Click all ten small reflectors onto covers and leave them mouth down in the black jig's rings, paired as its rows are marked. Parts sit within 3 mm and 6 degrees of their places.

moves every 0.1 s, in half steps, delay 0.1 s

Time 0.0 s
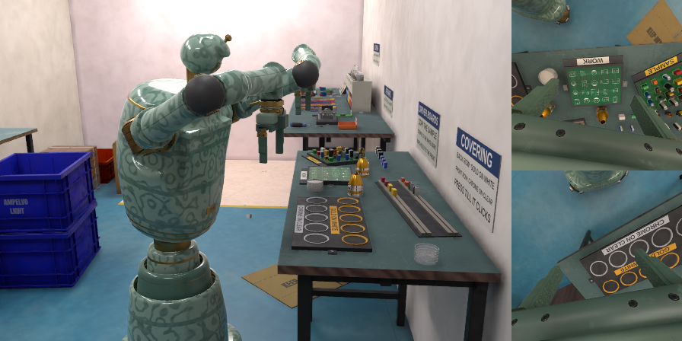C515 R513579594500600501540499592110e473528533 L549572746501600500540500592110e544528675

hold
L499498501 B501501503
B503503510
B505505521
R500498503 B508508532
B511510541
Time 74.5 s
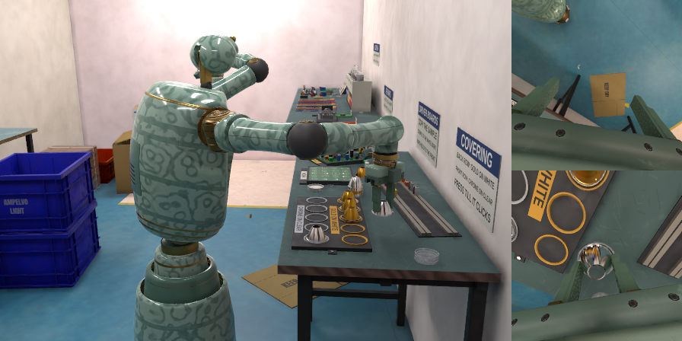C515 R588615588500600499581500559043e533556541 L459572798501600500467500594110e503529742

R449500603501494501500e531486534
R450500601501494501500e534498537
R449500603501494501500e537500542
R450500601501494501500e542500555
R450500601501494501500e541494559
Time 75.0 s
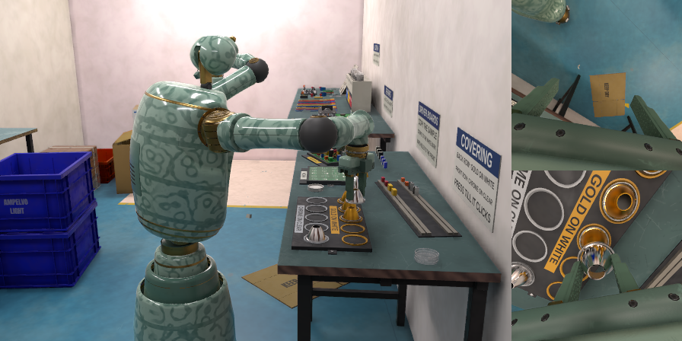C515 R575615613500600500577500563043e541554549 L459573798500600500467500594110e504529742

R448500601500494500500e541498565
R449500603500494500500e541500576
R450504601503494500500
R450510598503494500500
R458518584501494501500
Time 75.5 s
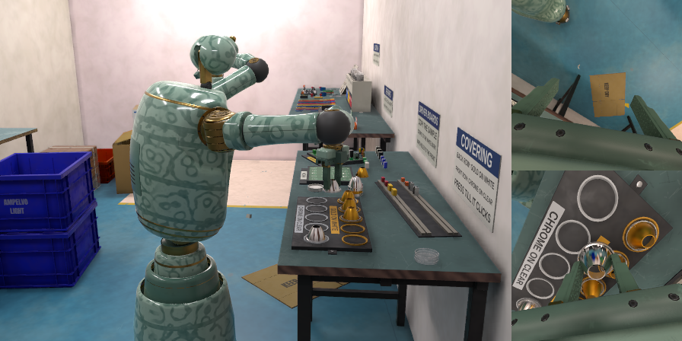C515 R560615643500600500573500568043e553554573 L459573798500600500467500594110e504529742

R466528567501494501500
R479532540501494499500
R491530519501494499500
R496518507
hold
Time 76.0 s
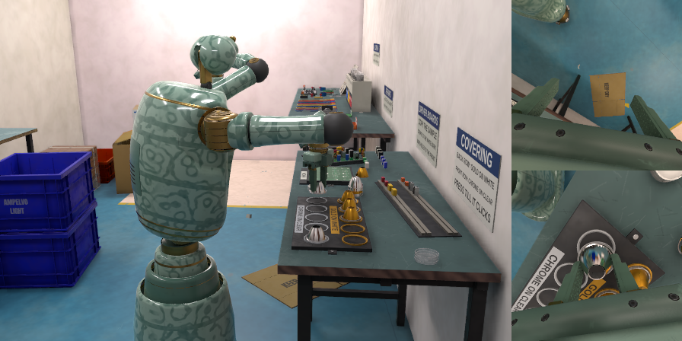C515 R554623656500600500570500572043e556559584 L459573798501600500467500594110e504529742

hold
hold
R497516500
R493530502
R496528502
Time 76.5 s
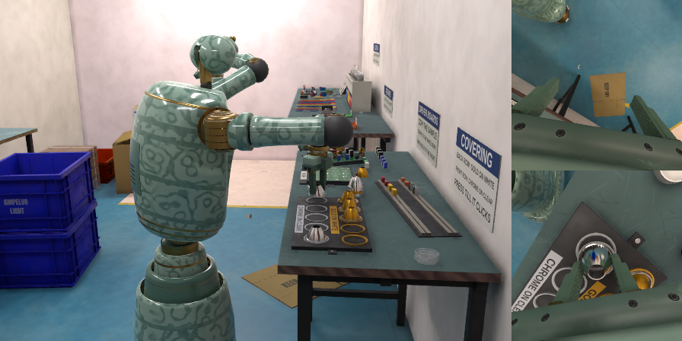C515 R553627656500600500570500572043e556561585 L459573798501600500467500594110e503529742

R497520500
R499510499
R500504500500500500514
hold
hold
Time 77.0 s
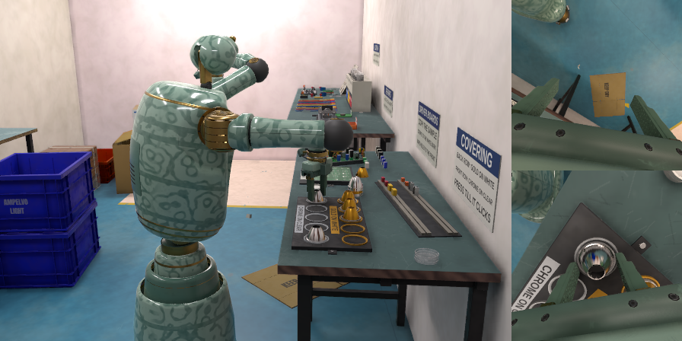C515 R553630656500600500570500572057e556562585 L459573798501600500467500594110e503529742

hold
R499496499
R499486499
R500472500
R500462500
R501456501
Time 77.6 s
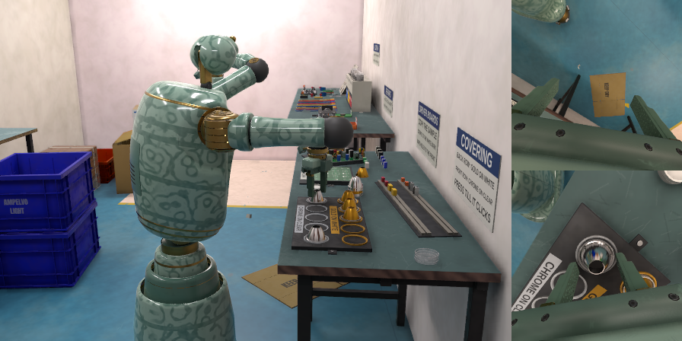C515 R553624656500600500570500572057e556559584 L459573798501600500467500594110e503529742

R520460513500498500500
R542466528500496500500
R560472541500494500500
R569478550500494500500
R573484551499494499500
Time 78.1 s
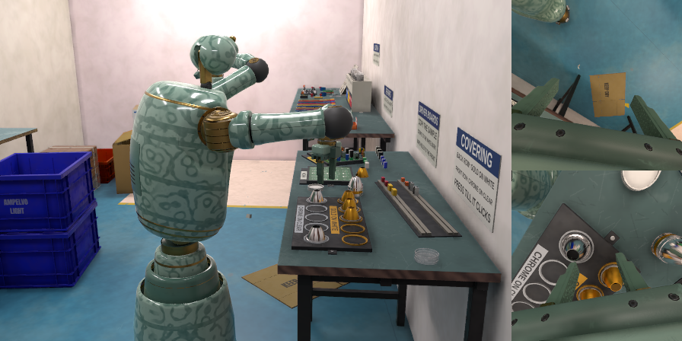C515 R565616665500600500567500574057e557554593 L459573798501600500467500594110e504529742

R576486551499494499500
R576488551501494499500
R574490549501494499500
R565494544501494499500
R555500537500494497500
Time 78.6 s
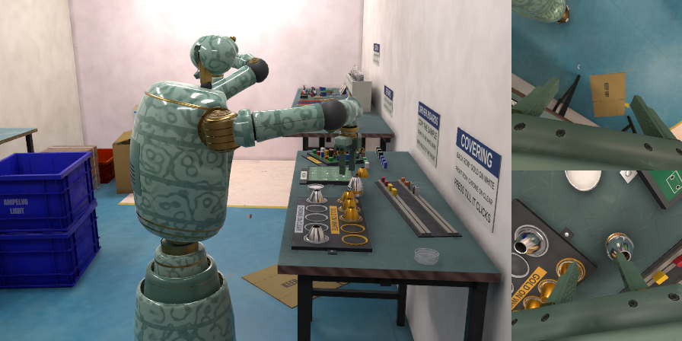C515 R585613678499600500562501578057e555552612 L459573798501600500467500594110e504529742

R539506528500496497500
R525508517500496497500
R513508507
R504502501
hold
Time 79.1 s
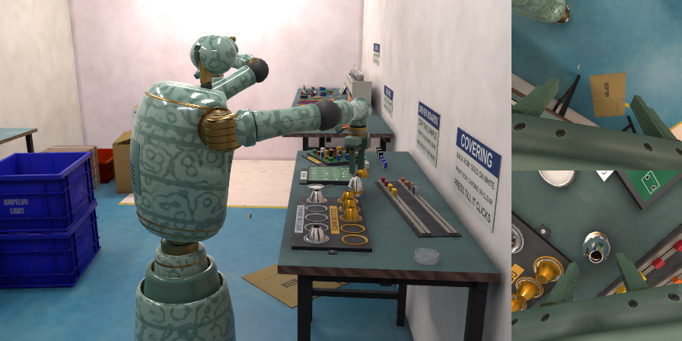C515 R591614683500600500560500580057e553554621 L459573798501600500467500594110e504529742

hold
R497514497
R497528497
R499540499
R497542500
R497532500
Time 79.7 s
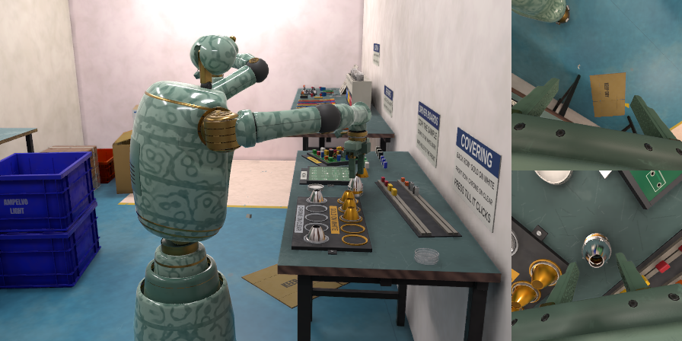C515 R591621682500600500560500580057e554559621 L459573798501600500467500594110e503529742

R499520499
R499510499
hold
hold
R500500500500498500481
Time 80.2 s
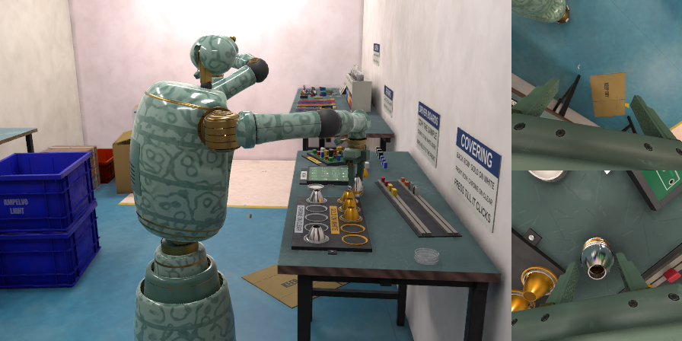C515 R591625682500600500560500580057e554560621 L459573798501600500467500594110e503529742

hold
hold
R499500499
R499498499500500500494
R499484499
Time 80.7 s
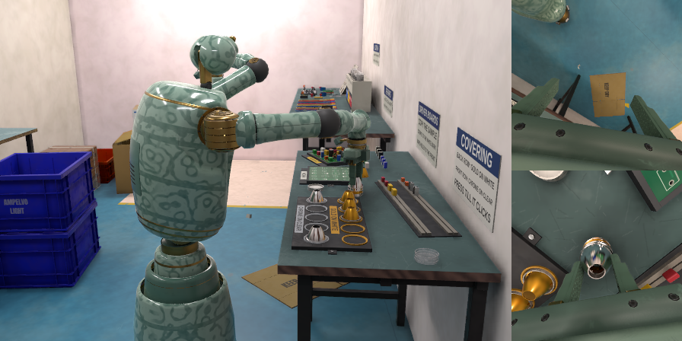C515 R591625682500600500559500580042e554560621 L459573798501600500467500594110e503529742

R499468499
R500454500
R500448494500502500500
R504454463
R508470426501504501500
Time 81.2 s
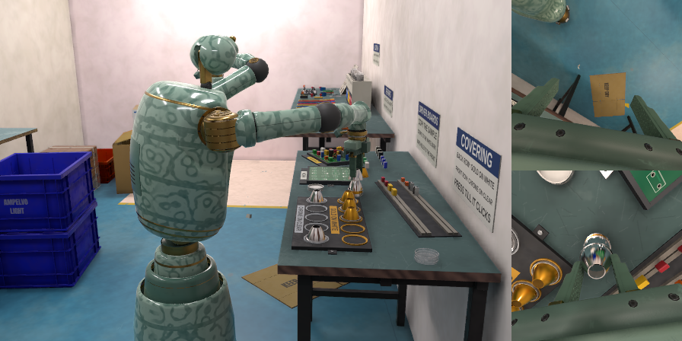C515 R591615681501600500560500580042e555553617 L459573798501600500467500594110e503529742

R512484402501506501500
R513494392499508501500e509500396
R511500391499510501500e503502402
R512502389499510501500e495498403
R512500389499508501500
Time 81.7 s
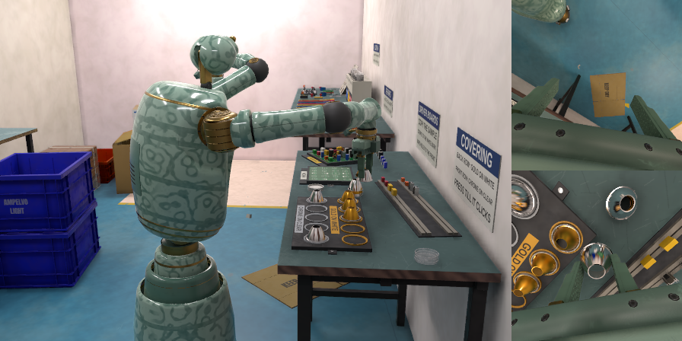C515 R594612654500600500565499576042e556552590 L459573798501600500467500594110e503529743

R514502388499508501500
R512502389499508501500
R513502392500508500500
R513502392500510500500
R512502389499510501500
